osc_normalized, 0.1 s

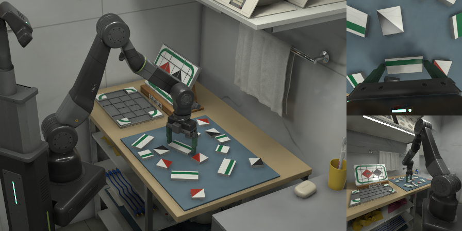R 356 -368 28, 1 0 -100, -22 -98 0, 110. Base. Camera -1330 -1089 1215, 79 36 -50, 42 -91 2

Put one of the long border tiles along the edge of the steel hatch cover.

[0.001, 0.001, 0.002, 0.002, 0.003, 0.000, -0.63, 0.000, 0.000, 0.000]
